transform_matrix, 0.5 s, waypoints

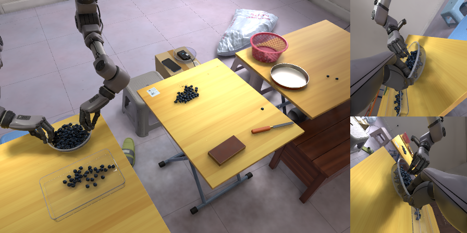R 403 -102 64, 40 25 -88, 0 96 27, 0, tips 15 41 124, 21 52 125, 5 54 125, -12 57 121, -29 49 109. L 403 63 63, 40 -25 -88, 0 96 -27, 0, tips 15 -42 124, 21 -54 125, 5 -56 126, -12 -58 121, -29 -50 109. Base. Camera 1161 98 905, -60 26 -75, 39 92 1
right matrix: -0.916 -0.002 0.402 0.403 0.107 0.963 0.247 -0.102 -0.388 0.269 -0.882 0.064; gripper: 0.000; thumb: 0.015 0.041 0.124; index: 0.021 0.052 0.125; middle: 0.005 0.054 0.125; ring: -0.012 0.057 0.121; little: -0.029 0.049 0.109
left matrix: -0.916 0.001 0.400 0.403 -0.107 0.963 -0.248 0.063 -0.386 -0.271 -0.882 0.063; gripper: 0.000; thumb: 0.015 -0.042 0.124; index: 0.021 -0.054 0.125; middle: 0.005 -0.056 0.126; ring: -0.012 -0.058 0.121; little: -0.029 -0.050 0.109
base: 0.000 0.000 0.000

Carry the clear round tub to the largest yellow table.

right matrix: -0.915 0.002 0.404 0.403 0.110 0.963 0.245 -0.101 -0.389 0.269 -0.881 0.037; thumb: 0.022 0.078 0.102; index: 0.019 0.028 0.112; middle: 0.005 0.041 0.117; ring: -0.012 0.053 0.120
left matrix: -0.916 -0.003 0.402 0.402 -0.111 0.963 -0.246 0.063 -0.386 -0.270 -0.882 0.037; thumb: 0.023 -0.080 0.102; index: 0.019 -0.033 0.114; middle: 0.005 -0.041 0.118; ring: -0.012 -0.053 0.119
